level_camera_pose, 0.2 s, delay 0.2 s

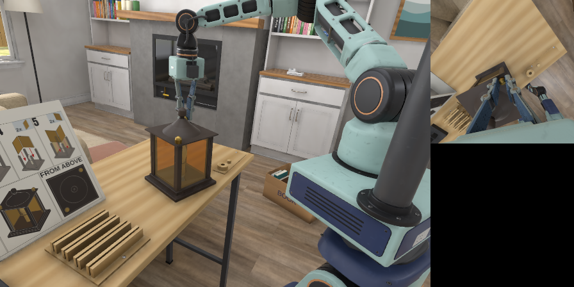R -80 271 860, 0 100 1, 84 0 54, 17. Base. Camera 1277, 3 39 92, 100 -8 0
R480568465500600501584500554017 B500500500

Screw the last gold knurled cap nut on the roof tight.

R480568465501600500593499536000
